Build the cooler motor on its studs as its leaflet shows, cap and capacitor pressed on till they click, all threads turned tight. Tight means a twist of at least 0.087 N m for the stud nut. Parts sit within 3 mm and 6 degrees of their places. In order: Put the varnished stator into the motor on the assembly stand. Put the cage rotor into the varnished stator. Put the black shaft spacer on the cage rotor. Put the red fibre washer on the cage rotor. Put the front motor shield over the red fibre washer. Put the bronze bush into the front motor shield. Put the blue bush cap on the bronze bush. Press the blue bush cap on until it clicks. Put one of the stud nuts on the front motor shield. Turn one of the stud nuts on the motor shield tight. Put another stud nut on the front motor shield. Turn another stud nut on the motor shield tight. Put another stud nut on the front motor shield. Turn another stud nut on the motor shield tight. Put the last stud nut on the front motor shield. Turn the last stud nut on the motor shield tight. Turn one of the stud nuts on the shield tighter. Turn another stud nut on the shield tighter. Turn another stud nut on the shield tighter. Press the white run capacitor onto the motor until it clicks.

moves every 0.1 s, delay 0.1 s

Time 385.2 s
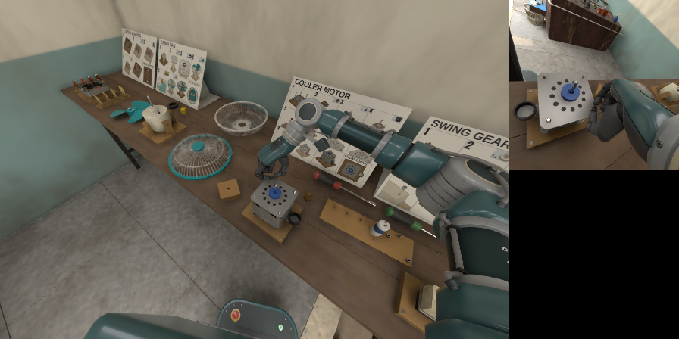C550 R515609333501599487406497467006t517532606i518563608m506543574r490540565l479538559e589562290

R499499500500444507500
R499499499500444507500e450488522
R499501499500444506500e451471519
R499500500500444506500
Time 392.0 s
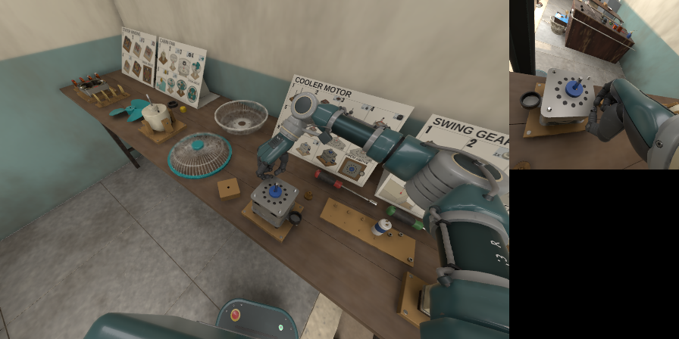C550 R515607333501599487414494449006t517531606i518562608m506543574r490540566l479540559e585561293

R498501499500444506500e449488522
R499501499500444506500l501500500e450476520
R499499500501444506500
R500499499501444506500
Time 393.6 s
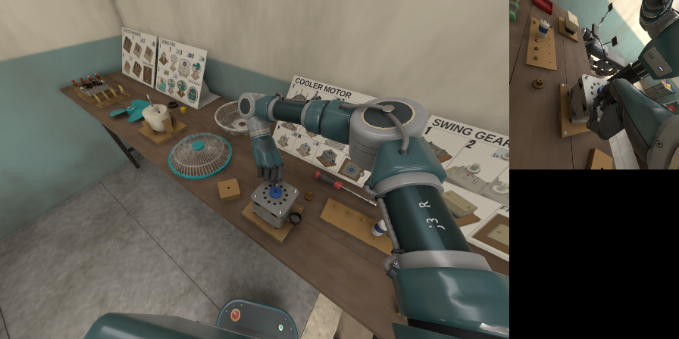C550 R516608333502599487532487406000t517536606i518559608m506543574r490540566l479539560e554544305

R500499499501553493500t500502500e533501493
R500499499500555493500t500503500
R500499499500556493500t500501499i500498499e548504484
R499499498501556493500t501505497i501493497m500500498r500500498l500500498
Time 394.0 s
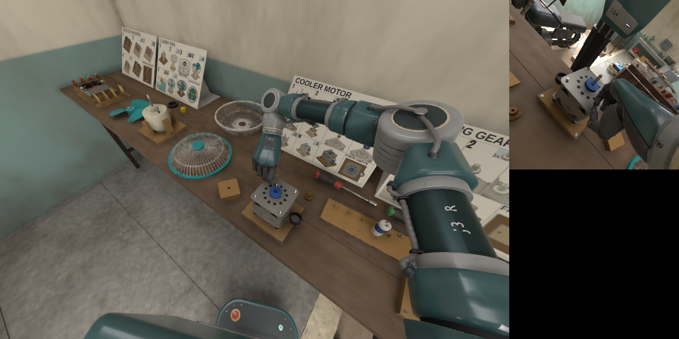C550 R515608333502599487461489409000t517538606i518560607m506543574r490540566l479539560e567544301

R499499498501555493500t502510493i502489494m500500497r500500497e550501476
R499499499501555493500m500500497r500500497l501500497
R499499499501556493500t502512493i502489495m500500497r500500497e539481472
R499499499501555493500i502489494m500500497r500500497l501501497
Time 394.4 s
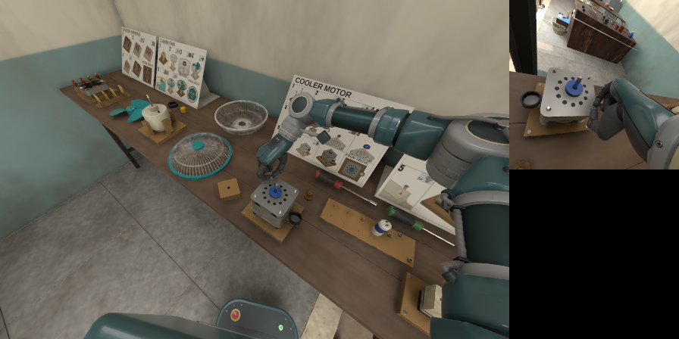C550 R515608333502599487406497466000t518537606i518558607m506543571r490540563l479539558e587543292

R499499498501550493500t501513492m500500497r500500497e515462479
R499500498501545494500t501514492i502488494m500500497r500500497l500500498
R498500498501538494500m500500497r500500497l500500498e486448491
R498501498501528496500
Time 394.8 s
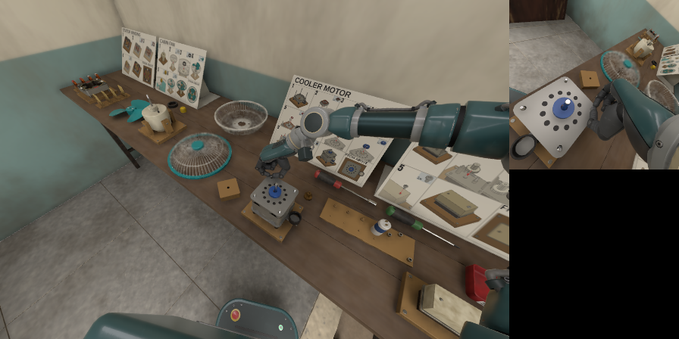C550 R515607334502599487408507539000t518537606i518558607m507543568r490540560l479540554e593527283

R498501498501520497500t502514491m500500497r500501498l500501498
R498502498501516497500
R498502498500516496500
R499502498500516496500m500501499r499501499l500501499
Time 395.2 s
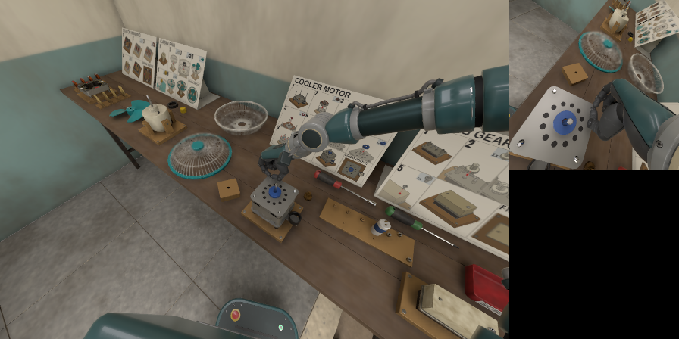C550 R515607334501599487427509568000t517537607i518557607m507543564r490540558l479540552e584510282

R499502498500516497500e466474498
R499502498500517496500e479487499
R499502498500518496500m500501499r500502499e485492500
R499502498501519496500e490496502
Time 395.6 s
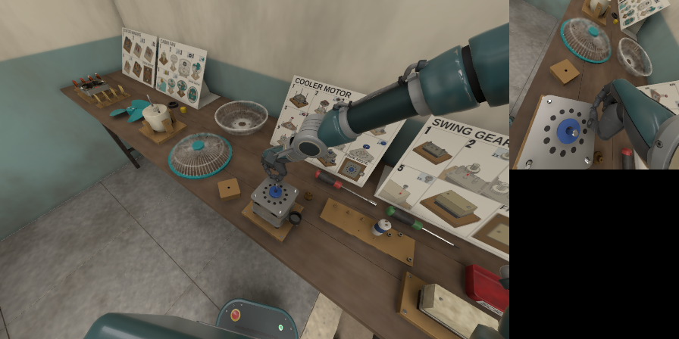C550 R516607334501599487447512584000t517537607i518557607m507544563r490541557l478541551e571498281

R498502498501519496500e498503504
R498502498500519497500e505509506
R498502498500522496500e507514508
R498502498501535494500e505523515
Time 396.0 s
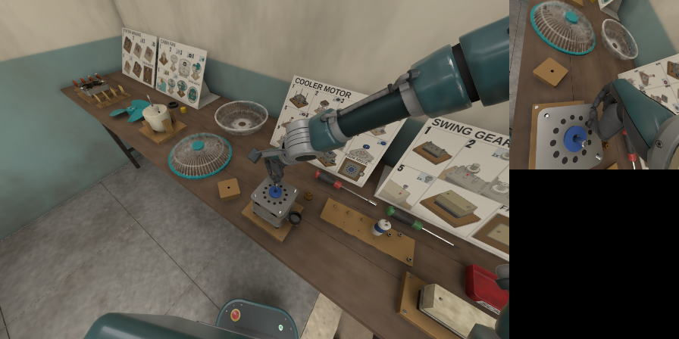C550 R516607334501599487473513595000t517537607i519557607m507545562r490543556l478541551e570499282

R498502499501548492500e499533524
R498502499501554492500e493541530
R497502499500550492500e488544530
R498502499500530494500e491530519
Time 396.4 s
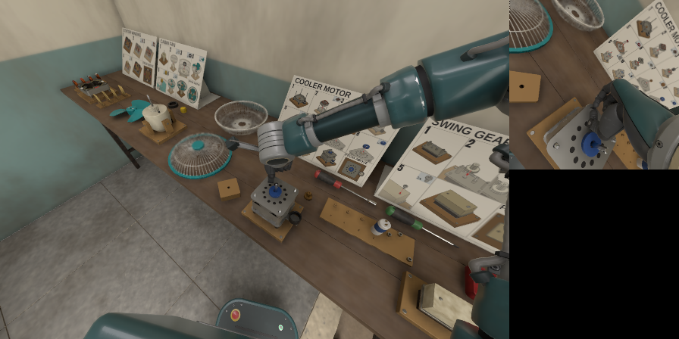C550 R516607334501599487536512593000t517537606i519557607m507545562r490543556l478541551e570511290

R498502500500511497500
hold
hold
R498502500500495500500t502510494i502492495e506505500
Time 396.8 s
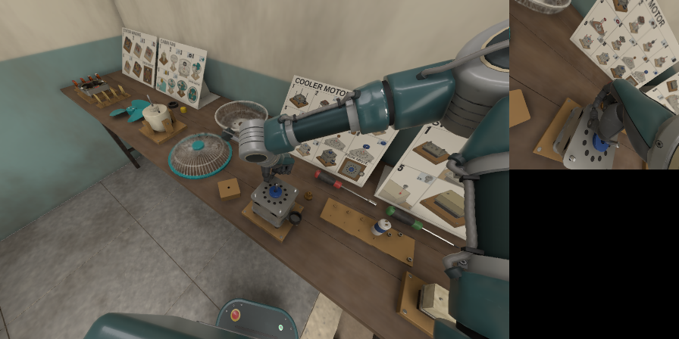C550 R516607333501599487561509579000t517537606i518558608m507545562r490543556l478541551e568518295

R498502500499488501500t500503499i500497499e515511499
R498502500499471504500t500499500i500501500
R498501501499454506500t500498500
R499501500500445507500t501498500i500503500
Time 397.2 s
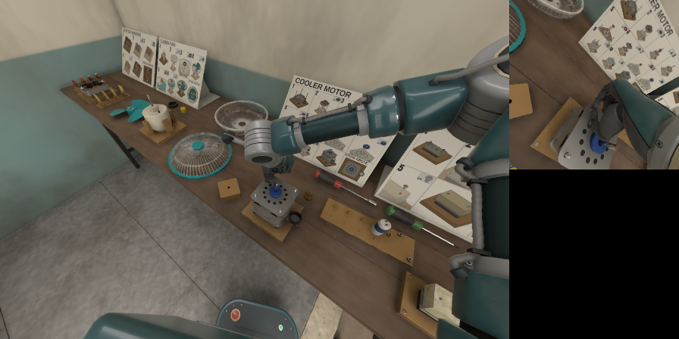C550 R516607333501599487544512589000t516536606i518558608m507545562r490543556l478541551e575520293

R500500499500444507500t500497500i499503500
R500499499500450507500t500497501i500503500e535511479
R499499500500457506500t500498500i500502500m500499502r500499501l500499501
R498499500501460506500i500501500m500499506r500499502l501498503
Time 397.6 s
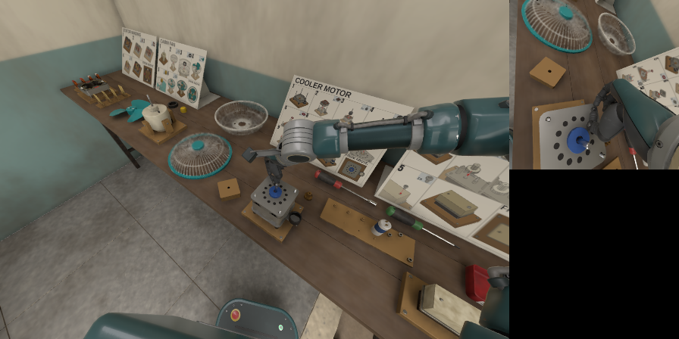C550 R516607333502599486469514594005t517533606i518561608m507545562r490543556l478541551e592526284

R498499500501462506500t500499500m500498507r500498506l500498505
R499499500501464506500m500499507r500499504e515537497
R498499500500465505500m500500506r500497504l500500502e513551500
R499500500500461505500r500498503l501500502e504562505
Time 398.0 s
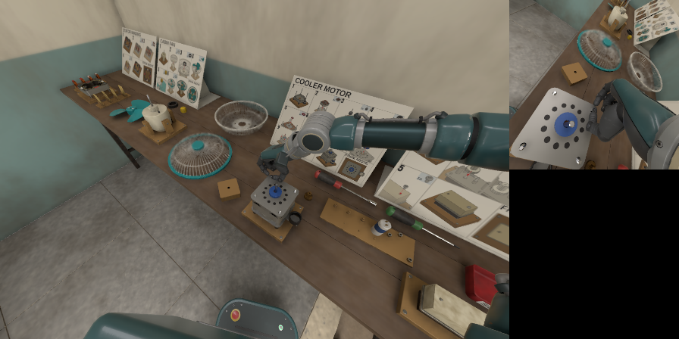C550 R515607333502599487427510568005t517532606i518562608m507543569r490541560l478539555e599535281

R499500500500456506500t501500500r500499503e493558509
R499500499499452507500
R498500499499448507500r500501501l500500502
R497501499500445507500m500500501r500501501
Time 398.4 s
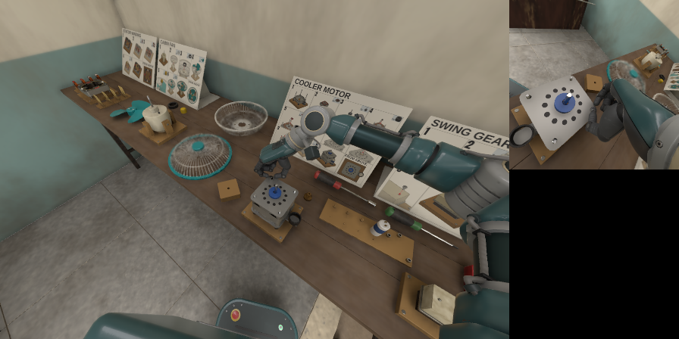C550 R515608333502599487400502507006t518532607i518562608m507543573r490539564l479539557e596558285

R498500499500444508500r500501501l500500502e456507529
R499500499500444507500r500501501e453496528
R499499499500444507500r500500501
R498499499500444506500e449487522
